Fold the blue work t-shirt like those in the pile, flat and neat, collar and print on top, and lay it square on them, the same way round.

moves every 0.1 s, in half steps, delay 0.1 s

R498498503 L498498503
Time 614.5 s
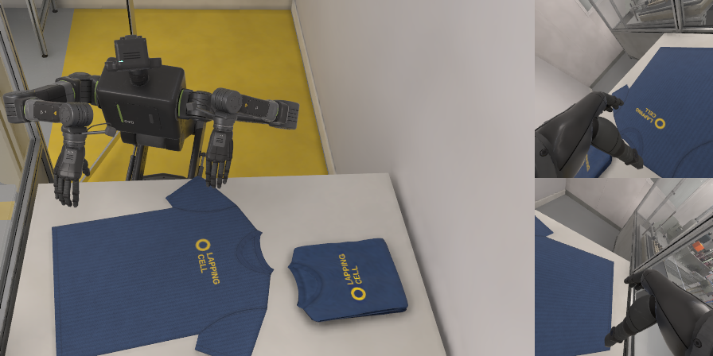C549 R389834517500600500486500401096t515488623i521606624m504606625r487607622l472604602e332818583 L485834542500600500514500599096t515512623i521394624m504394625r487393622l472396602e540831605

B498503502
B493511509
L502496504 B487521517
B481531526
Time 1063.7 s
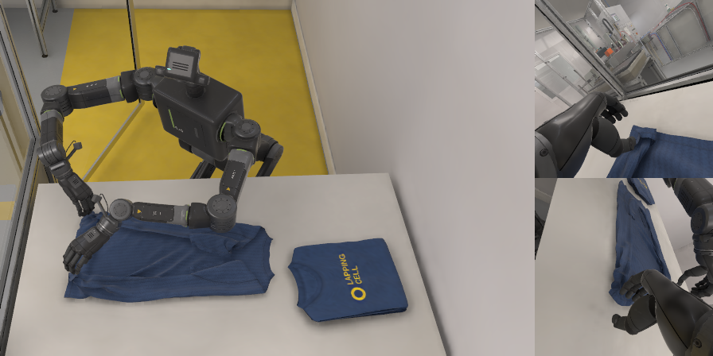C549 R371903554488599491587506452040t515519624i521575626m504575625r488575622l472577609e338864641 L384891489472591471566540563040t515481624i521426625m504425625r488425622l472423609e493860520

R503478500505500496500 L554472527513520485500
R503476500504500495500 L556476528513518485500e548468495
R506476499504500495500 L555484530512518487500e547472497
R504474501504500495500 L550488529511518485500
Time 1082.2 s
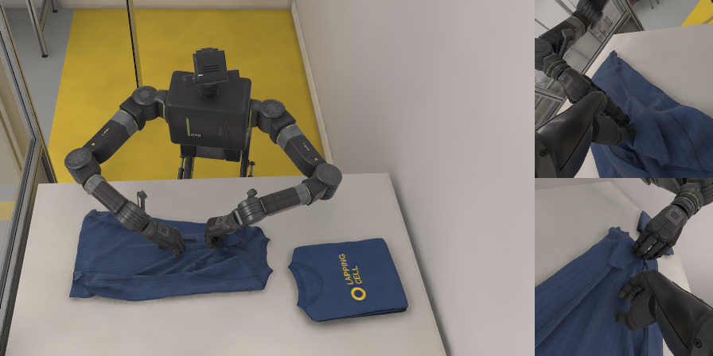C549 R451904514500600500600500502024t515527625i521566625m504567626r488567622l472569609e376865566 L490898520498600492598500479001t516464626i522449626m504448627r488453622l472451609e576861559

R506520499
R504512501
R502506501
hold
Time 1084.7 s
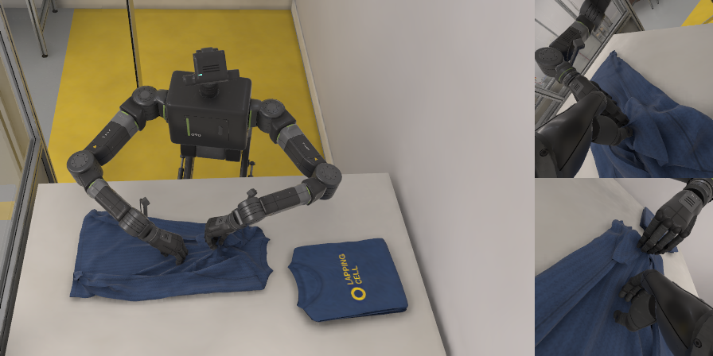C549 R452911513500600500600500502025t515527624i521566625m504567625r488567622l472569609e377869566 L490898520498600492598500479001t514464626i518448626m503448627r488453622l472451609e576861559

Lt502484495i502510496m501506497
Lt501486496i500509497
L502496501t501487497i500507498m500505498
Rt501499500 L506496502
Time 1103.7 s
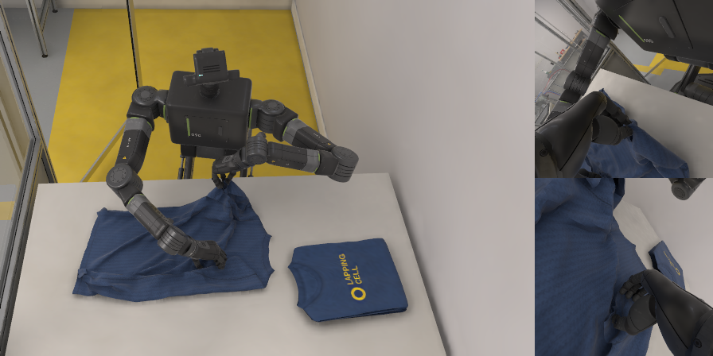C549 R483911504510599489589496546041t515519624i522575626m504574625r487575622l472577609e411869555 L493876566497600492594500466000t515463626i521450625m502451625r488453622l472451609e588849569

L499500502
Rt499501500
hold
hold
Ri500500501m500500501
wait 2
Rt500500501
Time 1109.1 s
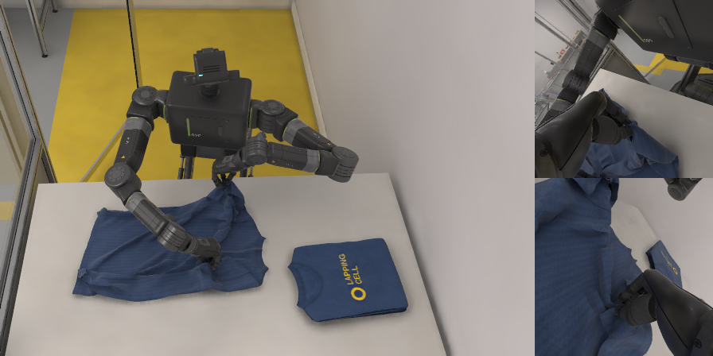C549 R483907505509599489590497544001t515535625i522551626m503550626r487547622l472549610e410868555 L493876566497600492594500466000t515463626i521450625m502451625r488453622l472451609e589849569

R499478512500504500500
R496480512
R497486510500502500500
R499490509
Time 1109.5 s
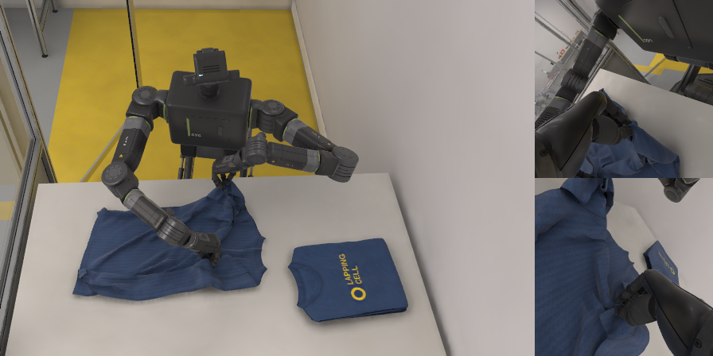C549 R483903507508599489591497542001t515535625i522551626m503550626r487547622l472549610e408867555 L493876566497600492594500466000t515463626i521450625m502451625r488453622l472451609e589849569

R499494504
hold
hold
hold
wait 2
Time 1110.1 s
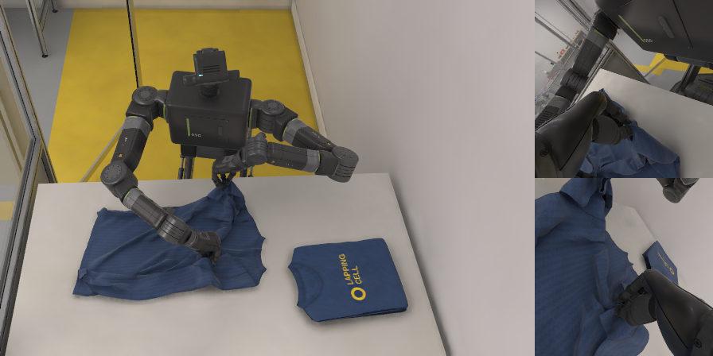C549 R483902507508599489591497541001t515535625i522551626m503550626r487547622l472549610e407867555 L493876566497600492594500466000t515463626i521450625m502451625r488453622l472451609e589849569

L502498497
L505498489501500498500
L512500479504498498500
L516502472504498498500
L521504464504496498500e509504509
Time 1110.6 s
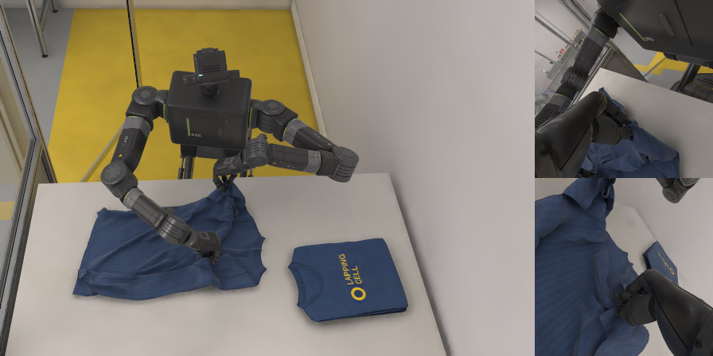C549 R483902507508599489591497541001t515535625i522551626m503550626r487547622l472549610e407867555 L494876564498600493594500467000t515463626i521450625m502451625r488453622l472451609e589850569

L526506457507496497500e509504509
L528510454507494497500
L530516452508494496500
L528520451511496495500
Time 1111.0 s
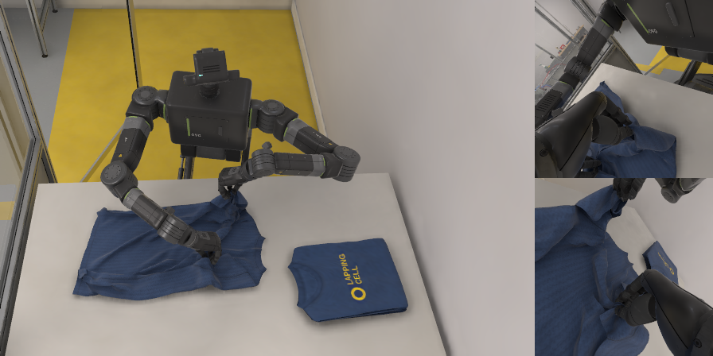C549 R483902507508599489591497541001t515535625i522551626m503550626r487547622l472549610e407867555 L499878555499600497595500469000t515463626i521450625m502451625r488453622l472451609e591851571

L528522451512496497500
L527528453512496497500
L528534454514496495500
L527542456515496493500
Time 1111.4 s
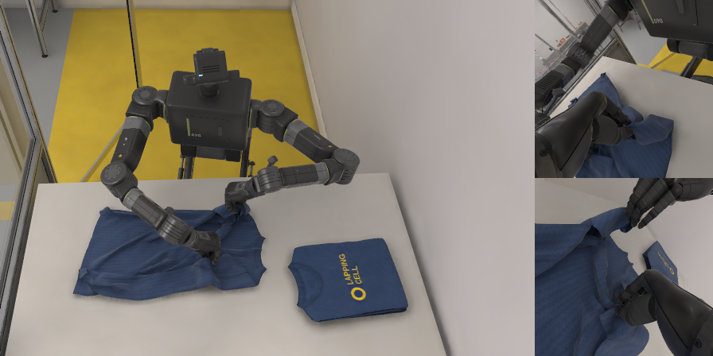C549 R483902507508599489591497541001t515535625i522551626m503550626r487547622l472549610e407867555 L505883545501600506596500472000t515463626i521450625m502451625r488453622l472451609e591854571

L523546458514496495500
L519546464514496495500
L514546473514496495500e488514489
L508544481511498495500e490512490
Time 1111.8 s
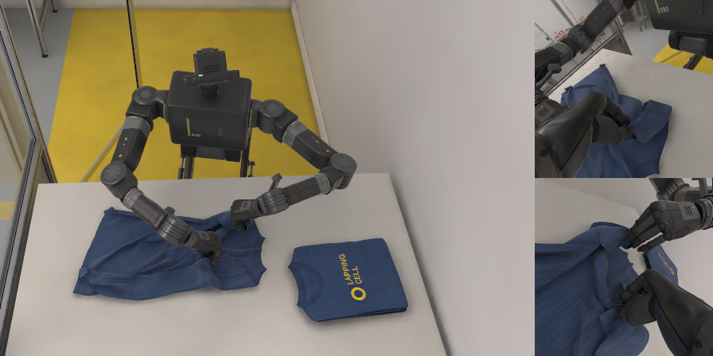C549 R483902507508599489591497541001t515535625i522551626m503550626r487547622l472549610e407867555 L511892537504599516597500475000t515463626i521450625m502452625r488453622l472451609e589859569

L507542487507500497500e492516494
L503540492506500499500e492516494
L502536494
L500532497503500500500
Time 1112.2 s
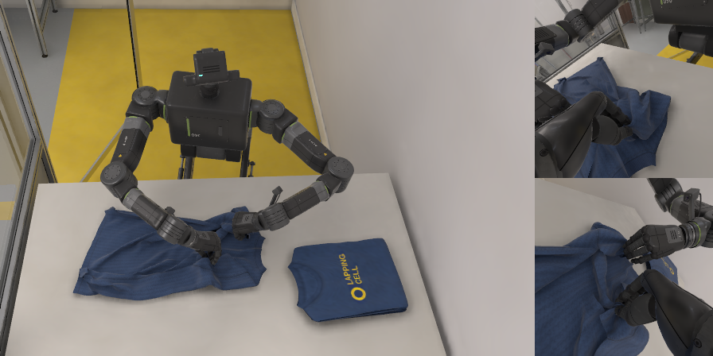C549 R483902507508599489591497541001t515535625i522551626m503550626r487547622l472549610e407867555 L513901534506597523597500476000t515463625i521450625m502452625r488453622l472451609e587861568

L498526499501500498500
L500520500501500498500
L499514502501500498500
L499506502
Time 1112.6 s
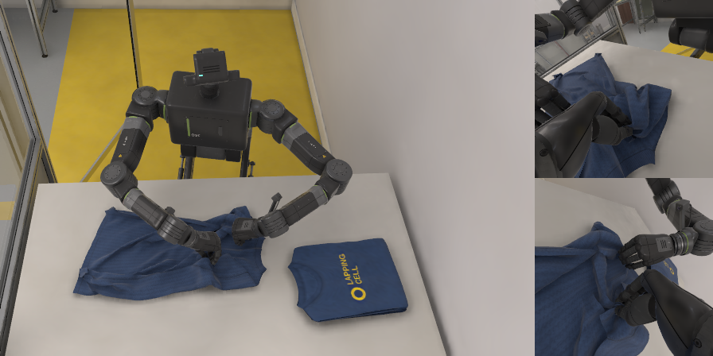C549 R483902507508599489591497541001t515535625i522551626m503550626r487547622l472549610e407867555 L513907533506597524597500476000t515463625i521450625m502452625r488453622l472451609e586864567

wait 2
L499498502
hold
L499500502
L499504504
L499506504
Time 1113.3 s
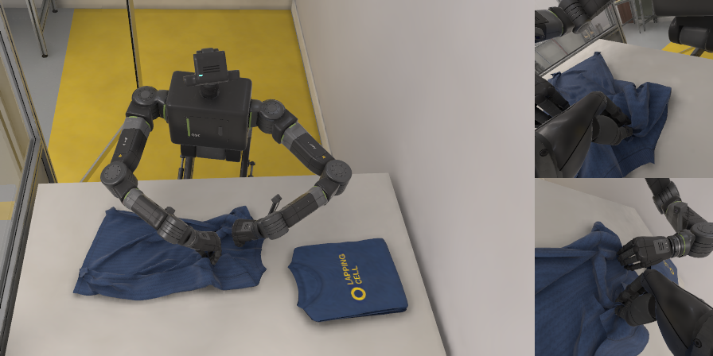C549 R483902507508599489591497541001t515535625i522551626m503550626r487547622l472549610e407867555 L513908533507597525597500476000t515463625i521450625m502452625r488453622l472451609e586864567

L499506504
L499506504
L499506504
L499506504
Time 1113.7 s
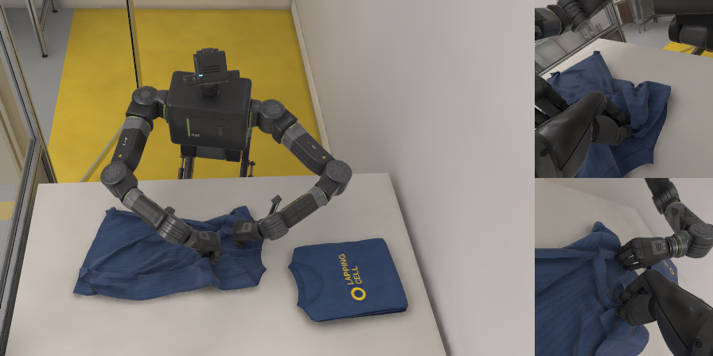C549 R483902507508599489591497541001t515535625i522551626m503550626r487547622l472549610e407867555 L513909534507597525597500476000t515463625i521450625m502452625r488453622l472451609e586865567

L499506504
hold
L499504504
hold
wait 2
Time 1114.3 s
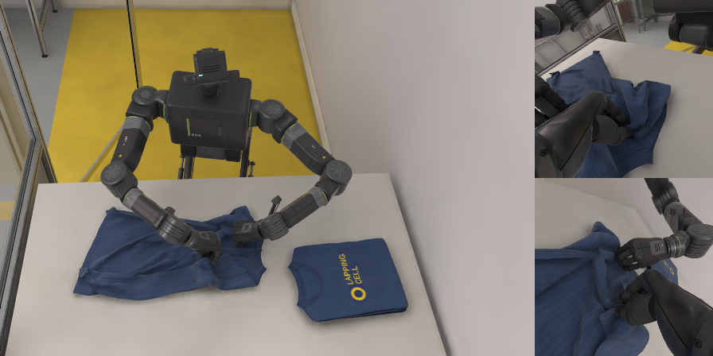C549 R483902507508599489591497541001t515535625i522551626m503550626r487547622l472549610e407867555 L513910534506597524597500476000t515463626i521450625m502452625r488453622l472451609e586865568

hold
Rt503530487i497482492m501491496
Rt502523492i498486494m501493497
Rt502519494i498488495m501495497
Rt501517495i497490496m501495498
Rt500514496i496492497m501496498
Rt500512497i498492497
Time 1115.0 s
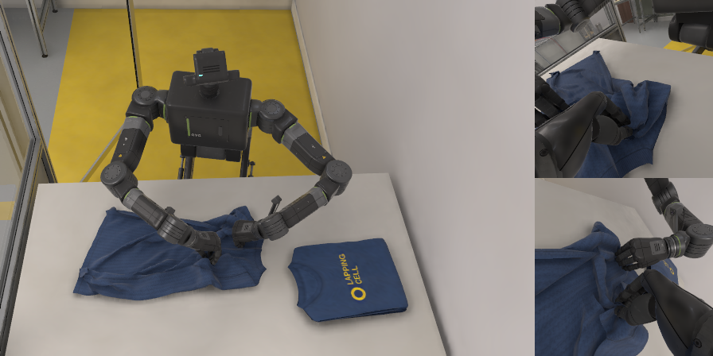C549 R483902507508599489591497541001t515534625i522551626m503550626r487547622l472549610e407867555 L513910534506597524597500476000t515463626i521450625m502452625r488453622l472451609e586865568

Rt500511497i499492497
Rt501511497m500497499
Rt501510497i499494498
Ri499495498 L499506504
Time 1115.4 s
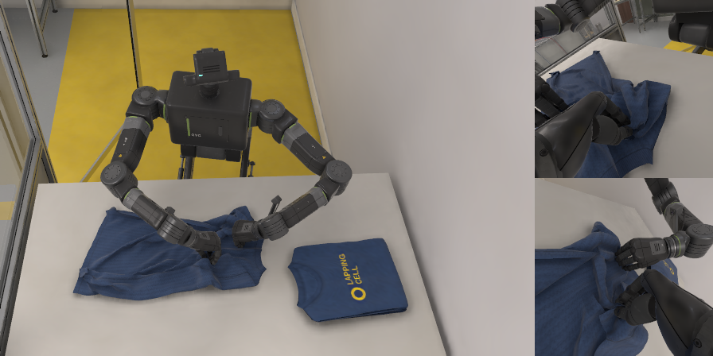C549 R483902507508599489591497541001t515533626i522550625m503550626r487547622l472549610e407867555 L513910534506597524597500476000t515463626i521450625m502452625r488453622l472451609e586865568

L501504506
Rt500510498 L504504505
L505504506
L508504506
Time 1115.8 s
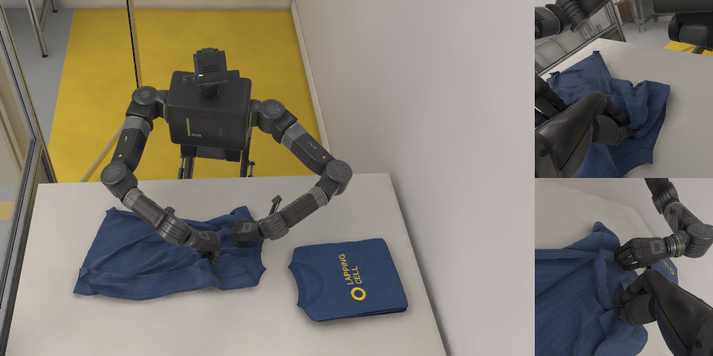C549 R483902507508599489591497541001t515532626i521549625m503549626r487547622l472549610e407867555 L513910534506597524597500476000t515463625i521450625m502452625r488453622l472451609e587865568

L511504508
L514504508
L516504509
L517502510503500500500
